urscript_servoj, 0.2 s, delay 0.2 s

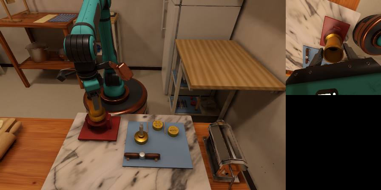R joints 0 4 97 0 78 -114, 700 0 198, 1 0 -100, -92 -40 -1, 64. Camera 1192 154 628, -77 7 -64, 8 100 1
servoj([-0.0006, 0.0726, 1.6996, 0.0003, 1.3599, -1.9821])
rq_move(107)

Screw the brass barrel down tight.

servoj([-0.0015, 0.0758, 1.6957, -0.0012, 1.3687, -2.8939])
